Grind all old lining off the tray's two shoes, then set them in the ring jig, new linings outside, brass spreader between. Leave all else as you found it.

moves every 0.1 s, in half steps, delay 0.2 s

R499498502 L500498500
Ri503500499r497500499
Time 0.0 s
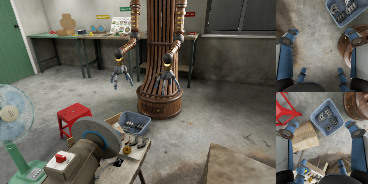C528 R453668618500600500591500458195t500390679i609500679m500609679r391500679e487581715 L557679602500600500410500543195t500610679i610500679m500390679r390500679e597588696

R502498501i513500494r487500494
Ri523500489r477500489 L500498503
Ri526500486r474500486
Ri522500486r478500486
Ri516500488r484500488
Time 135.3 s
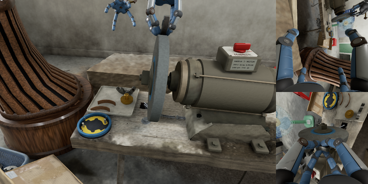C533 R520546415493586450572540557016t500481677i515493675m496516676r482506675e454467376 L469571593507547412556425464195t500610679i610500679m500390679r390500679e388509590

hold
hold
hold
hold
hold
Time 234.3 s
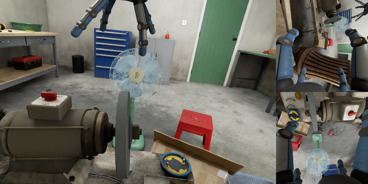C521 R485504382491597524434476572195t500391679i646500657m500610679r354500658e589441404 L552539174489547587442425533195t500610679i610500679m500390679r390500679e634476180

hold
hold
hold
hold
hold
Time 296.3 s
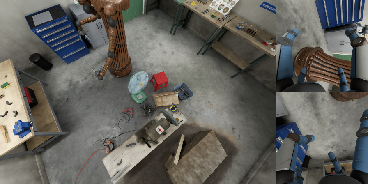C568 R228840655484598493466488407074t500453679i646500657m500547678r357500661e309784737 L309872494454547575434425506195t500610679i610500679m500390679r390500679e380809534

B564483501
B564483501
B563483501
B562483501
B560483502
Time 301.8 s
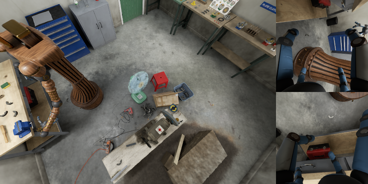C568 R075840449484598493469488406074t500453679i646500657m500547678r357500661e154784534 L161872291451547573434425504195t500610679i610500679m500390679r390500679e231810333

hold
hold
hold
hold
R510546479502490498500t500494500m500506500 L511494509e517508508
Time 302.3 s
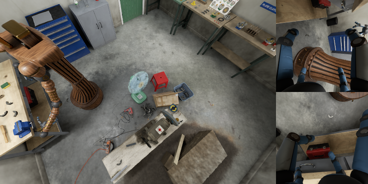C568 R075840449484598492469488406074t500453679i646500657m500547678r357500661e153784533 L161872291451547573434425504195t500610679i610500679m500390679r390500679e231809333

R517594461506478497500t500489500m500511500 L520488520e536516519
R520612454506474497500t500484500m500516500 L524486524e542520522
R520610452506476497500 L522486524e538516519
R520610452504476496500 L522486524e536514519
R520608452504474496500t500498500 L520486522e535512517
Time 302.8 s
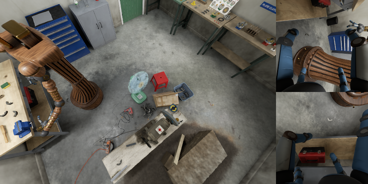C568 R079863440489599495485493401103t500438679i646500657m500561679r357500661e146788529 L165869295451548573433426504195t500610679i610500679m500390679r390500679e239813338

R520608454504474496500 L522486524e533510517
R520608454504474496500 L522486522e533508517
R520608454505476494500 L522486524e533508517
R518608451505476494500 L522486522e531508515
R520608452502474496500 L522486524e531508515
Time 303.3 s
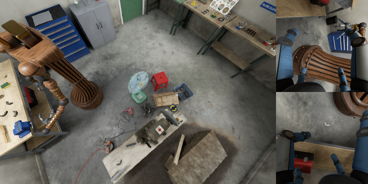C568 R084893427494600498509498400107t500436679i646500657m500563678r357500661e136797517 L171866302451548573433425504195t500610679i610500679m500390679r390500679e249817343

R520608454502474496500 L522486522e531506515
R518608453502476496500 L522486524e529504515
R518600457502478496500 L520488522e527504514
R512560473500486498500 L513492513e516502505
R505518492
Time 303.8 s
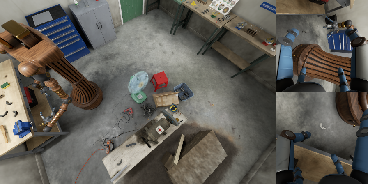C568 R089924414500600500532500405107t500436679i646500657m500564678r357500661e128807498 L176862308451548573434425504195t500610679i610500679m500390679r390500679e257819349

hold
hold
R500498500
hold
R498498500
R496498498
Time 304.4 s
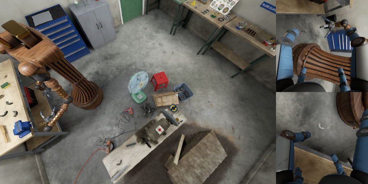C568 R089926413500600500534500406107t500436679i646500657m500564678r357500661e128808497 L176862308451547573434425504195t500610679i610500679m500390679r390500679e258819349

L502498500
hold
hold
hold
R502502500 L500502500
R502508500e498510498 L500508500e500508496
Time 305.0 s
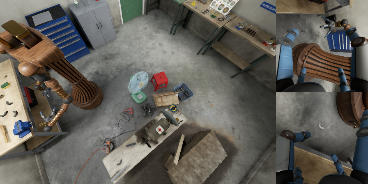C568 R089926412500600500534500406107t500436679i646500657m500564678r357500661e128808496 L177862308451547573434425504195t500610679i610500679m500390679r390500679e258819349

R502516500e498520498 L502514500e502518496
R500522502e498528498 L502522500e502526498
R500528502e500532498 L502530500e500532498
R500536500e500540498 L502538502e498538498
R502544500e498544496 L502544502e500542498
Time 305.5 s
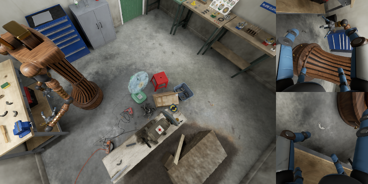C568 R089932412500600500534500406107t500436679i646500657m500564678r357500661e128813496 L176867308451547573434425504195t500610679i610500679m500390679r390500679e258824349

R502550500e499546492 L500550500e500542496
R502550500e501546492 L500550500e500540496
R500544500e500544496 L502544502e500540498
R500538500e500542498 L502538502e500540500
R500538500e498542498 L502538500e498540498
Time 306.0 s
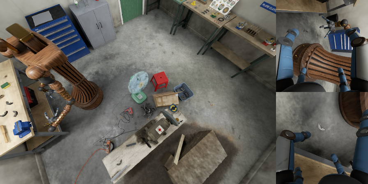C568 R089946412500600500534500406107t500436679i646500657m500564678r357500661e128825495 L176881308451547573434425504195t500610679i610500679m500390679r390500679e258835349

R502540500e498542498 L502540500e500540498
R502538500e500542498 L502538500e500540498
R500538500e500542498 L502540500e500540498
R500538500e498542498 L502538502e500540498
R502538502e498542500 L500536502e500540498
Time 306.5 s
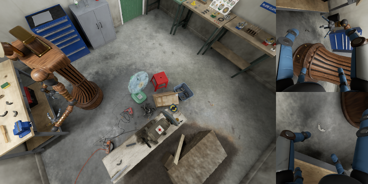C568 R089956412500600500534500406107t500436679i646500657m500564678r357500661e128836495 L177891308451547573434425504195t500610679i610500679m500390679r390500679e258846349

R502540502e500542498 L500540500e500540498
R500540500e500542498 L502542500e500540498
R500538500e498542498 L502538500e500540498
R500540500e498542498 L502540500e500540498
R500540500e500542498 L500540502e500540498
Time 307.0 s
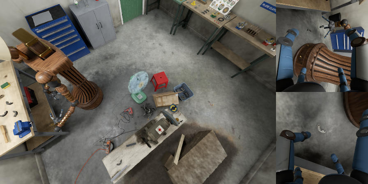C568 R089967412500600500534500406107t500436679i646500657m500564678r357500661e128847495 L177902308451547573434425504195t500610679i610500679m500390679r390500679e258857349

R502536500e500542498 L500538502e500540498
R502538500e500542498 L502538500e500540498
R500540500e498542498 L502538500e498540498
R500540500e498542498 L500540500e498540498
R500540502e500542498 L500542500e500540498
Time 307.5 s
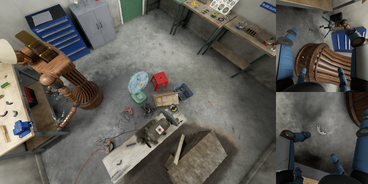C568 R089978412500600500534500406107t500436679i646500657m500564678r357500661e128858495 L177914308451547573434425504195t500610679i610500679m500390679r390500679e258869349

R502536500e500542500 L502538500e500540498
R502538500e500542498 L502538500e500540500
R500540500e500542498 L502540502e500540498
R500540500e498542498 L502540502e500540498
R500538500e498542498 L500538500e500540498
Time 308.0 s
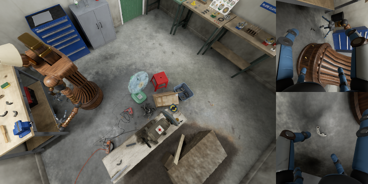C568 R089989412500600500534500406107t500436679i646500657m500564678r357500661e128870495 L176925308451547573434425504195t500610679i610500679m500390679r390500679e258880349

R500538500e500542498 L500540500e500540498
R500538500e500542498 L502538500e500540498
R500538500e498540498 L502538500e500540498
R500536502e498540500 L500536500e500540498
R502530502e500540504 L500530500e500540500
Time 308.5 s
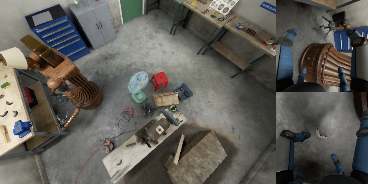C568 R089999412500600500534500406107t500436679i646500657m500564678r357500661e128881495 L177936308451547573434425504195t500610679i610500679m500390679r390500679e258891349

R502522500e500532504 L500520502e500534500
R500512500e498520500 L500512502e500520500
L502506500
R500502500
hold
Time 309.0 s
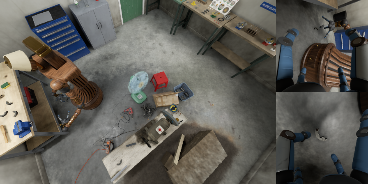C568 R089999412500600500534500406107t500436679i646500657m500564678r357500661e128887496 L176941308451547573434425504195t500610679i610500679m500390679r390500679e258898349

hold
L500500500
R500502502
R502528504
R502560504
R504578504
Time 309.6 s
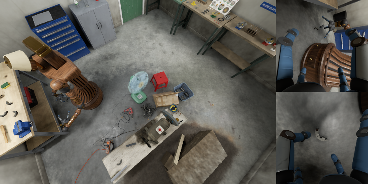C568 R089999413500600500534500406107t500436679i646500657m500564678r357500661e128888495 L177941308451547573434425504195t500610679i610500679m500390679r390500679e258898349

R503578506
R504552504
R500518502502500502500
hold
hold
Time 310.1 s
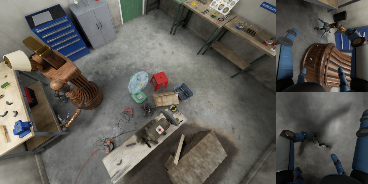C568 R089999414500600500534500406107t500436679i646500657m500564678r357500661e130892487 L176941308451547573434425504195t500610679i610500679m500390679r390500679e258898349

R500520502t500501500m500499500r497500497
R500538502498500500500t500503500i499500501m500495500
R502536500t500501500m500500501
R502526500r497500497
R498522500m500502500
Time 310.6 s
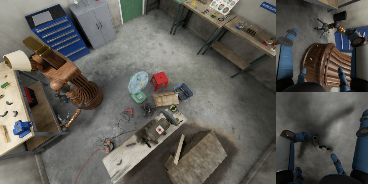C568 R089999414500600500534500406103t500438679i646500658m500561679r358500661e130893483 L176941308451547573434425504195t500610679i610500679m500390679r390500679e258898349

R498520500i500500499r497500497
R500512500r497500497
Ri501500499
Ri505500496r497500497
Ri505500496r493500494
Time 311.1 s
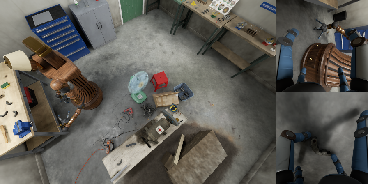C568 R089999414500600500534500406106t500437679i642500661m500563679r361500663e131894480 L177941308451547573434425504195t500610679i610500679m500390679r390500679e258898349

Rt500503500i503500497m500497500r493500494
Rt500505500m500495500
R502498498
Rt500505500m500495500
Rt500505500m500495500
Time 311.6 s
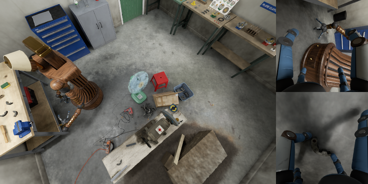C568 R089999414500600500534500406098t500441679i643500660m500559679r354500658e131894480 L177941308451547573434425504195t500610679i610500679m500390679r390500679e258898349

Rt500505500m500495500
Rt500501500m500495500
Rt500506498i502500498m500492498
Rt500517495i499500500m500477493r504500503
Rt500528490i496500503m500463485r507500506
Rt500530489i493500505m500459483r508500507
Ri494500504m500459483r508500506
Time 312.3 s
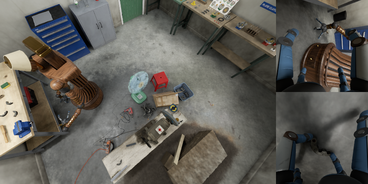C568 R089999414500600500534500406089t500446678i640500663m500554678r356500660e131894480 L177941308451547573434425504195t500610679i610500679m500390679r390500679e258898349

Ri496500503r508500506
Ri499500500r508500506
Ri501500499r508500505
Rr508500505
R500496500i503500498r504500502
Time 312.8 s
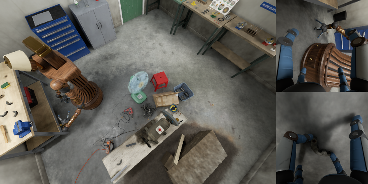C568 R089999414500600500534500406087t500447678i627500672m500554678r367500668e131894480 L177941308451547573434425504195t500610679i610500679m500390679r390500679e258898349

R498478502r505500503
R498456502e489486533
R500426502r505500503e485478553
R500402500
R500392500
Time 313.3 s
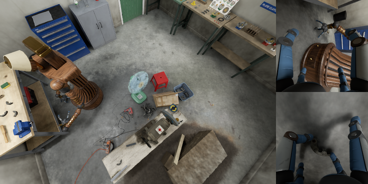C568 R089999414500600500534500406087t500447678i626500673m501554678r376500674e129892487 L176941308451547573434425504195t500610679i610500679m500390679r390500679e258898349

R500392500
R500392500
R500400500
R500438498
R500478500
